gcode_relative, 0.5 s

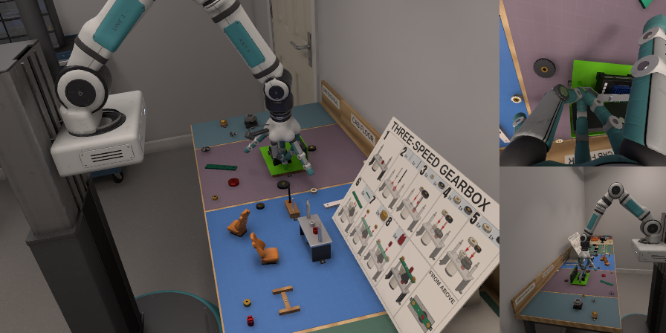R 548 41 61, 5 18 -98, 71 69 16, 0, tips 0 -8 145, 111 -36 131, 6 5 147, -7 6 146, -108 -35 134. Base. Camera 313 -1048 709, 10 85 -52, 98 -18 -11

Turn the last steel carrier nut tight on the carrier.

G91 G1 X-1.4 Y-0.1 Z-10.0 A0.0 B0.0 C0.0 S4.9
M100 (thumb) 0.0 1.3 -1.8
M100 (index) -7.8 2.8 5.9
M100 (middle) -1.0 -0.5 -1.4
M100 (ring) 1.0 -0.9 -1.4
M100 (little) 7.2 2.0 5.2
